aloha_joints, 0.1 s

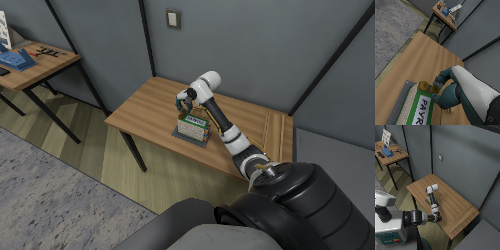R joints 20 32 108 40 -87 -6, 510 -346 137, -1 -1 -100, 95 31 -1, 17, tips 14 32 124, 24 65 125, 6 63 124, -10 40 62, -21 40 55. Torso joints 360. Base. Head -34 49. Camera 75 -60 660, 52 -36 -77, -56 -83 1
[0.343, 0.552, 1.893, 0.699, -1.520, -0.108, 0.18, 0.014, 0.032, 0.124, 0.024, 0.065, 0.125, 0.006, 0.063, 0.124, -0.010, 0.040, 0.062, -0.021, 0.040, 0.055, 0.360, 0.000, 0.000, 0.000, -0.598, 0.849]

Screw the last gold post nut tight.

[0.337, 0.360, 1.932, 0.233, -1.594, 0.241, 0.02, 0.016, 0.040, 0.122, 0.023, 0.058, 0.123, 0.006, 0.061, 0.123, -0.010, 0.040, 0.059, -0.020, 0.040, 0.054, 0.360, 0.000, 0.000, 0.000, -0.597, 0.849]
